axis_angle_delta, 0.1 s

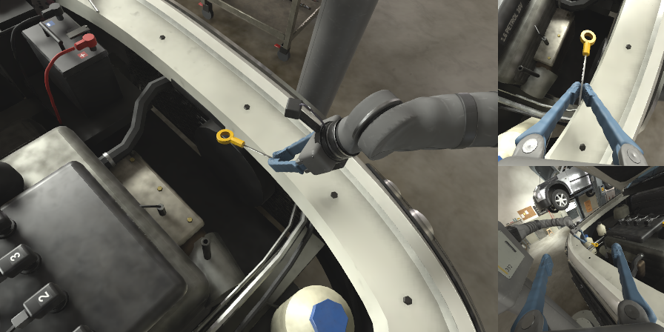R 364 -245 1139, 26 96 -12, 93 -28 -22, 124. L 487 316 899, 22 -45 -86, -92 -40 -3, 2. Camera 765 539 1481, -33 -37 -87, -82 56 7

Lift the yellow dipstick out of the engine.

left position: -4.9 1.3 -0.2; rotation: 0.03 0.12 -0.99 12.6; gripper: 0.0
